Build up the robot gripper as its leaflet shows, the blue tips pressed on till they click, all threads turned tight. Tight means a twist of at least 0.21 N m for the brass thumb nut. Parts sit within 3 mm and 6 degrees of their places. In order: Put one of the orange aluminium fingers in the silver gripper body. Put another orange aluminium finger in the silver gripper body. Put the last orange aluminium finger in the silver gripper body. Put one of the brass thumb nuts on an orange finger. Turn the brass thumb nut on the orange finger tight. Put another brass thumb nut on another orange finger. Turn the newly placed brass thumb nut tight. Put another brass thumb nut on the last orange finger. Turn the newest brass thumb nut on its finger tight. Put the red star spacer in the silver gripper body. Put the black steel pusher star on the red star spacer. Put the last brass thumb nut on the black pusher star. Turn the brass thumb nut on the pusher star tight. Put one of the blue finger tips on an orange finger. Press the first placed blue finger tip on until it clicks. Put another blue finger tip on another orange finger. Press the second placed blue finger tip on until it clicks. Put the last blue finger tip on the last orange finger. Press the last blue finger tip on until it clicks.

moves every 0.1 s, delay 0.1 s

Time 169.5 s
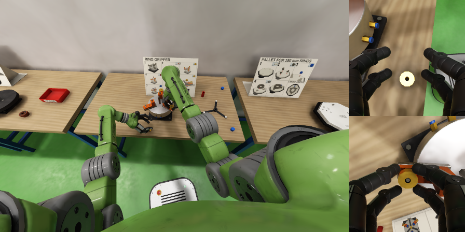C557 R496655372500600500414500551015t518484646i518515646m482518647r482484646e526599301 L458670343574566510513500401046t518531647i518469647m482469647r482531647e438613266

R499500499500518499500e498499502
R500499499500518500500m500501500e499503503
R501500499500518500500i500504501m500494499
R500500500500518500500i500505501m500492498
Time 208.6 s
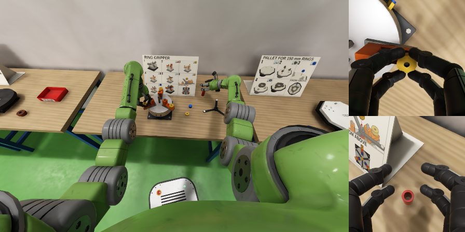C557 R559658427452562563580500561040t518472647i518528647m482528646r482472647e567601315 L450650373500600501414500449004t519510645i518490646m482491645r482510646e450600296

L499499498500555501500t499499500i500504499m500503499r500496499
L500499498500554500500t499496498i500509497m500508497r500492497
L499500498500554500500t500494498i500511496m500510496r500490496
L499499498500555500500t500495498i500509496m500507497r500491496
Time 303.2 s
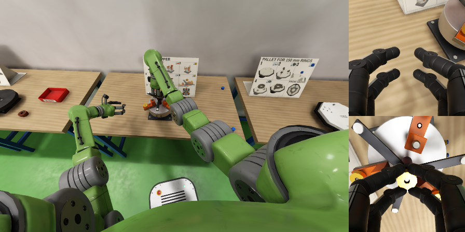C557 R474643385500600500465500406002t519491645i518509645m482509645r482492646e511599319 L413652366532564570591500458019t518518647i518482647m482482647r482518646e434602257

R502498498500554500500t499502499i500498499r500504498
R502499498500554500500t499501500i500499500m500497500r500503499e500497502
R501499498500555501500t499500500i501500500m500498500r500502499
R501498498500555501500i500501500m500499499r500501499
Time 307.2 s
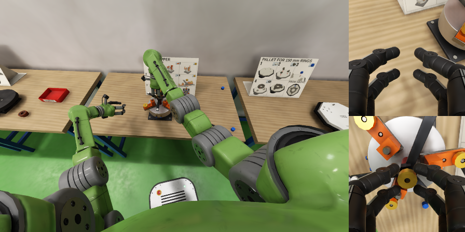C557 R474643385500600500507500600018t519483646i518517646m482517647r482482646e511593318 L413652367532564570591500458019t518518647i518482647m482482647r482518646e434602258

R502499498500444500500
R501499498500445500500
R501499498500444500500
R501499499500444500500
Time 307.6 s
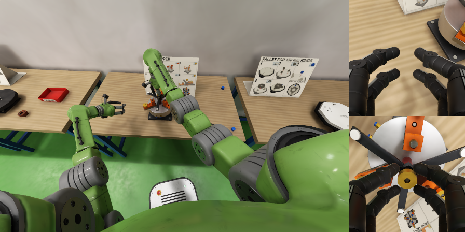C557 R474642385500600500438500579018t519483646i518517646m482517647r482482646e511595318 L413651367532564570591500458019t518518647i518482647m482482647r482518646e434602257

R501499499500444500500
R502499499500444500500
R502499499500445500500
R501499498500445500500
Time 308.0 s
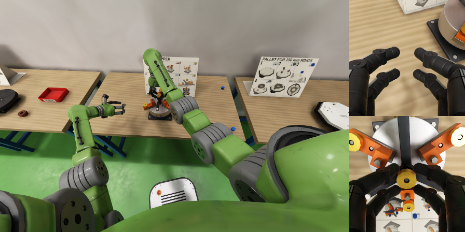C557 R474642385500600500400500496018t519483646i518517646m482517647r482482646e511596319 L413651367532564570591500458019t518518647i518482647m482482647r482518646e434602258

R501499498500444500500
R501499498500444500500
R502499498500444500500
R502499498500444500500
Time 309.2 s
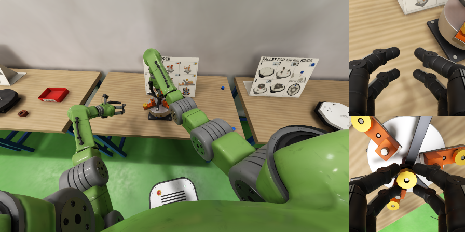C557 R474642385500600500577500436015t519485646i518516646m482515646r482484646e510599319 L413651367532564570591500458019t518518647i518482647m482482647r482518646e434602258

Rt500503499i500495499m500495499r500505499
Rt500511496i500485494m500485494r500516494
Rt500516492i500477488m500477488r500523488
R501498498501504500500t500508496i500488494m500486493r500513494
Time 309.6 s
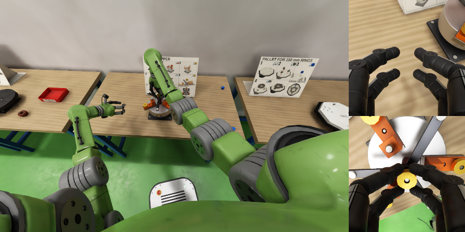C557 R474642385499600499584500446003t519490645i518509645m482510646r482490646e511599319 L413651367532564570591500458019t518518647i518482647m482482647r482518646e434602258

R501498498501523500500t499504498i500493497m500492496r500507496
R501497499500543500500t499501499i500495498m500493497r500506497
R501498499500553500500t499501500i500497499m500495498r500504498
R501498499500555500500i500496499r500505498
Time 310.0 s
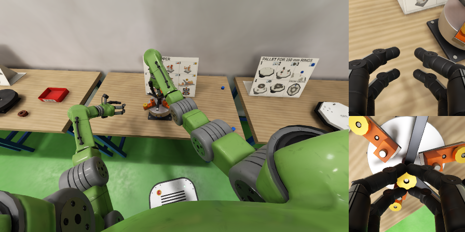C557 R474642385500600500562500421000t519493644i518507644m482509645r482492645e510599319 L413651367532564570591500458019t518518647i518482647m482482647r482518646e434602258

R501498499500555500500i500495498m500493497r500506498e499498502 Le499499502
R501498499500555500500t499502499
R501498499500555500500t499503499
R501498499500555500500t499502500i500496499m500494498r500505499
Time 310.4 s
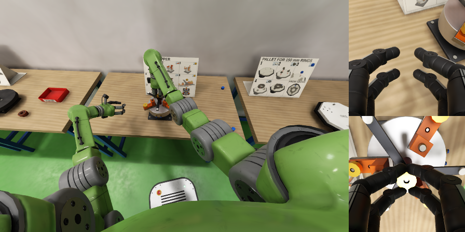C557 R474643385500600500495500400000t519493645i518507645m482509645r482492645e510599319 L413651367532564570591500458019t518518647i518482647m482482647r482518646e434602258

R501498499500555500500t499501500i500497499m500495498r500504499
R502498499500555500500t499500500i500498500m500496499r500502499
R502499499500555500500t499499500i500499500m500498499r500501499e500499501 Le499499502
R502499499500555500500t499498501i500501500m500499500r500500499
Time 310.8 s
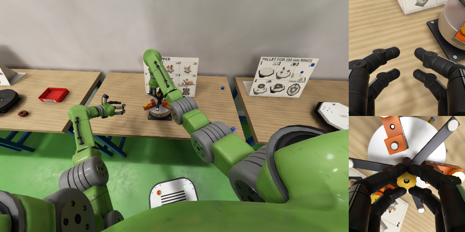C557 R474643385500600500417500444000t519492645i518508645m482510646r482491645e510597319 L413651367532564570591500458019t518518647i518482647m482482647r482518646e434602258

R502499499500555501500r500499500
R502499499500555501500i500502501m500499500
R502499498500555500500r500499501
R502499498500555500500t499498501m500500499
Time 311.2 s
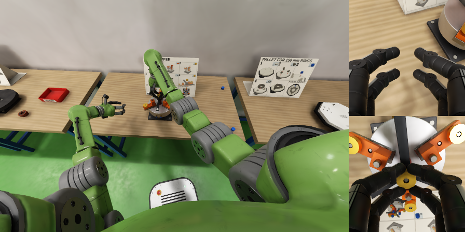C557 R474643385499600500402499522001t519491646i518509645m482510646r482490645e511597319 L413652367532564570591500458019t518518647i518482647m482482647r482518646e434602258

R502499498500554500500i500502500m500500499
R502499498500554500500r500499500e500494501
R501499498500555500500m500500501 Le500504501
R501499499500555500500
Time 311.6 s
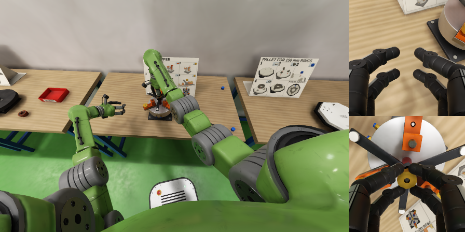C557 R474643385500600500449500586005t519489647i518511646m482511646r482490646e511595318 L413652367532564570591500458019t518518647i518482647m482482647r482518646e434602258

R501500499500555500500m500499500r500499500e500495501
R502500498500555500500
R502499498500555500500
R502500499500554500500
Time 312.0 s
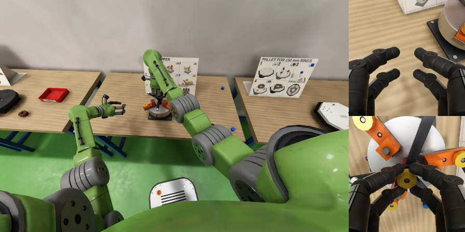C557 R474643385500600500519500598006t518489647i518511646m482512647r482489646e511593318 L413652367532564570591500458019t518518647i518482647m482482647r482518646e434603258

R502499499500554500500
R501499498501555500500e500494500
R501499498501555500500t500501499
R501499498500551500500
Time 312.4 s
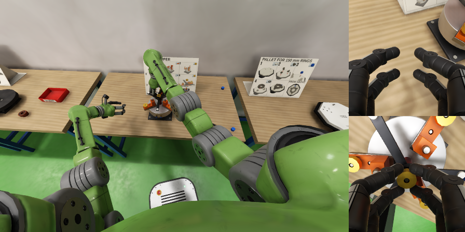C557 R474643385500600500589500545007t518488647i518511646m482512646r482488646e511589317 L413652367532564570591500458019t518518647i518482647m482482647r482518646e434603258

R502499498500532500500t500501500m500499500
Rt500499500m500501500
Rt500499500i500501500r500498500
R501499499500500500500t500498500i500502500m500502500r500497500
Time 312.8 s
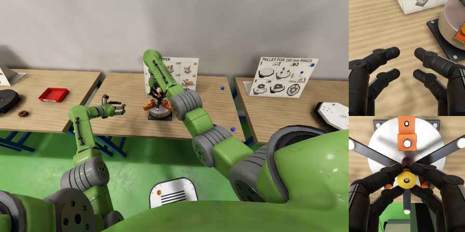C557 R474643385500600500600500498007t518488647i518512646m482512647r482488646e512586317 L413652367532564570591500458019t518518647i518482647m482482647r482518646e434603257

Rt500497500i500503500m500503500r500497500
Rt500496500i500505500m500504500r500496500
Rt500496500i500504500r500498500
Rr500498500
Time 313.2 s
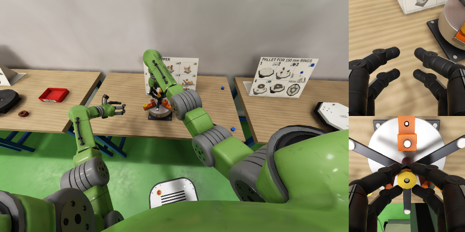C557 R474643385500600500600500497014t518484647i518515646m482515647r482485646e511586317 L413652367532564570591500458019t518518647i518482647m482482647r482518646e434603258

Rt500499500
R502499498500499501500
R502499498500492501500i500500501
R501500499500482500500
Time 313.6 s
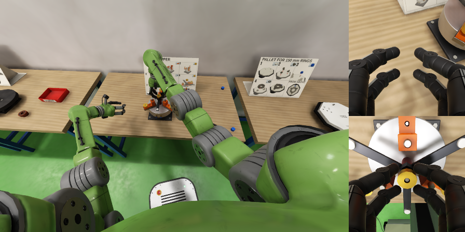C557 R474643385500600500600500498019t518482647i518517646m482517647r482483646e512586317 L413652367532564570591500458019t518518647i518482647m482482647r482518646e434603258

R501500499500466500500e498507503 Le499499502
R501499498500452500500
R502499498500445500500
R501498499500444500500
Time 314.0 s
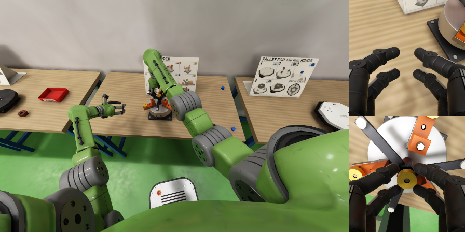C557 R474643385500600500594500535019t518482647i518517647m482517647r482483646e511588318 L413651367532564570591500458019t518518647i518482647m482482647r482518646e434602258

R502499499500444500500
R501499499500444501500
R502500498500444501500e500510502 Le499499502
R502499498501444500500
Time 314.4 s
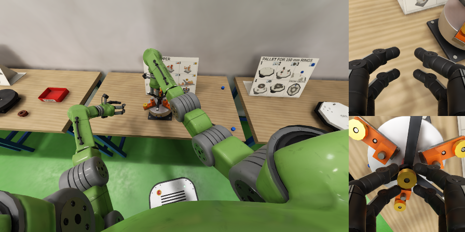C557 R474642385500600500527500596019t518482647i518517647m482517647r482483646e511591318 L413651367532564570591500458019t518518647i518482647m482482647r482518646e434602258

R501499499500444500500
R501500499500444500500
R501499499500445500500
R502499498500445500500
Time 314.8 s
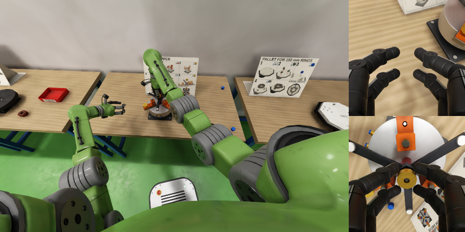C557 R474643385500600500456500590019t518482647i518517647m482517647r482483646e511594318 L413651367532564570591500458019t518518647i518482647m482482647r482518646e434602258

R501498498500444500500
R501500498500444500500
R501499498500444500500
R502499499500444500500
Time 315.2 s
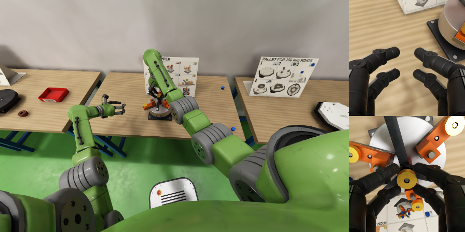C557 R474643385500600500404500528019t518482647i518517647m482517647r482483646e511596318 L413651367532564570591500458019t518518647i518482647m482482647r482518646e434602258

R502499499500444500500
R502499498500444500500
R501499498500445500500
R501499499500445500500
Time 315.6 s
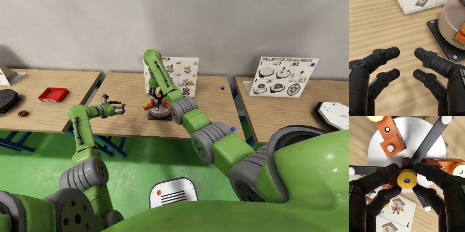C557 R474643385500600500421500439019t518482647i518517647m482517647r482483646e511597319 L413651367532564570591500458019t518518647i518482647m482482647r482518646e434602258

R501499499500444501500
R502499498500444501500
R502499498501444500500
R501499498501444500500
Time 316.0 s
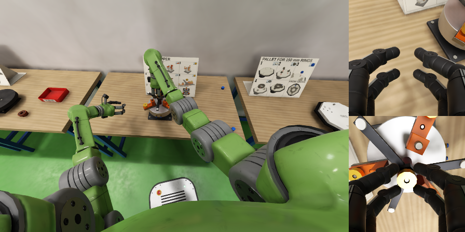C557 R474643385499600499482499402019t518482647i518517647m482517647r482483646e511598319 L413651367532564570591500458019t518518647i518482647m482482647r482518646e434602258

R501499499500444500500
R501499498500447500500t500504500i500496500m500497500r500502501
R501499498500459500500t500506500i500494500m500495500r500504501
R501499498500474500500m500495500r500504500
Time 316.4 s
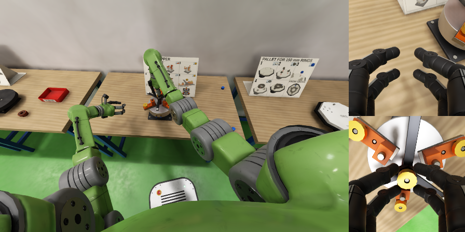C557 R474643385500600500561500420019t518482647i518517647m482517647r482483646e510599319 L413651367532564570591500458019t518518647i518482647m482482647r482518646e434602258

R502499499500488500500t500504498i500495498m500496498r500505498
Rt500509496i500488495m500488495r500512495
Rt500507497i500490495m500491496r500509496
R501498498501500501500t500506497i500489495m500490496r500510496
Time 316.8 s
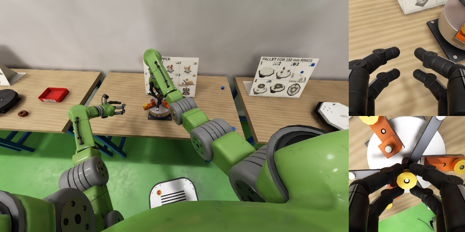C557 R474643385500600499584500445005t519489646i518510646m482511645r482489645e510599319 L413651367532564570591500458019t518518647i518482647m482482647r482518646e434602258

Rt500505498
R501498498500500500500t500504498i500492496m500493497r500508497
Rt499503499i500492497m500494498r500507497
Ri500493497m500495498
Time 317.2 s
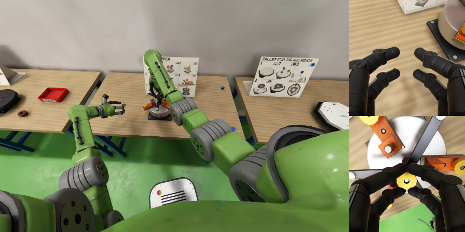C557 R474643385500600500584500445001t519492645i518509645m482508645r482490645e510599319 L413651366532564570591500458019t518518647i518482647m482482647r482518646e434602257

Rt499502499r500506497
Ri500494498m500495498r500505498
R501497498t500502499m500496498
Ri500495498
Rt500502500m500496499
hold
R501497498
Rt499501499i500495498m500497498r500504498
R501498498500511500500t499500500i500498499m500499499r500502500
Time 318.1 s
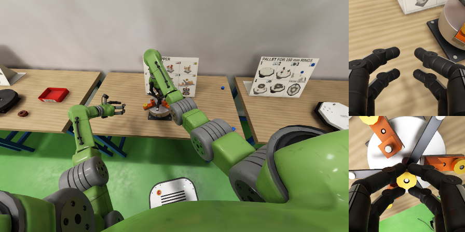C557 R474643385500600500584500445002t519491645i518509646m482509645r482490645e510599319 L413651366532564570591500458019t518518647i518482647m482482647r482518646e434602257

R501498498500531500500t499499500
R501498498500545500500
R501498498500549500500t500501499i500497499r500502499
R501498498500549500500e500500501 Le499499502
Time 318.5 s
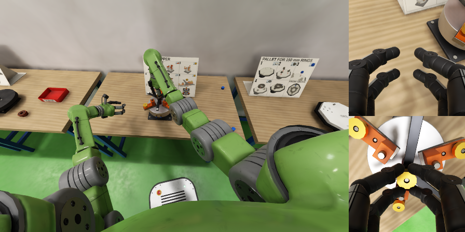C557 R474643385500600500556500417003t518490646i518509646m482510645r482490646e510599319 L413651366532564570591500458019t518518647i518482647m482482647r482518646e434602257

R501498498500550500500t500503499i500496499m500496499r500503499
R501498498500550500500t500504499i500495498m500495498r500505498
R501499498500550500500t500505498i500494497m500494497r500506497
R501499498500549500500t500503499m500495498r500504498
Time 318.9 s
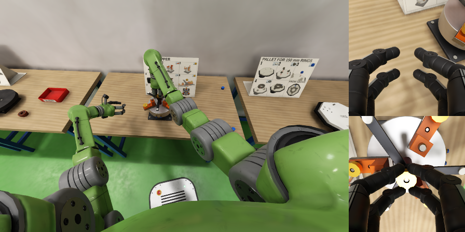C557 R474643385500600500486500401002t519490646i518509646m482510645r482491646e510599319 L413652366532564570591500458019t518518647i518482647m482482647r482518646e434602257

R501498498500549500500i500495498m500496499
R501498498500550500500i500497499r500503499
R502499498500550500500m500497499
R502499498500550500500t499502499i500498499m500498499r500502499
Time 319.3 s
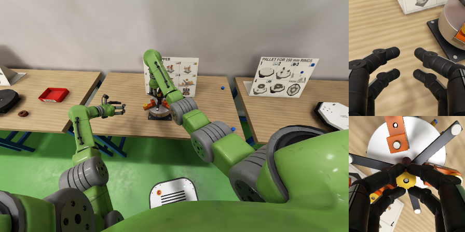C557 R474643385500600500423500436001t519490646i518508645m482509645r482490645e511598319 L413652366532564570591500458019t518518647i518482647m482482647r482518646e434602257

R502499498500550500500t499501500m500499500r500502500e500499501 Le499499502
R502499498500539500500i500499500r500501500
R501499498500519500500t500497500i500503500m500503500r500498500
Rt500494501i500507501m500506501r500494501
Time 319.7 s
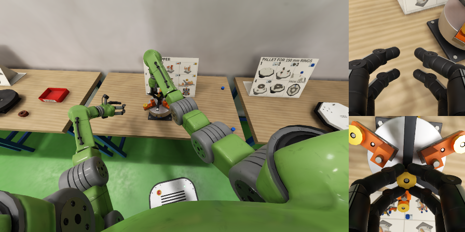C557 R474643385500600500400500500002t518490646i518509646m482510646r482490646e511598318 L413652366532564570591500458019t518518647i518482647m482482647r482518646e434602257

Rt500493501i500508501m500508501r500493501
R502499498t500495500i500507501r500493501
Rr500496500
Rm500501500r500499500
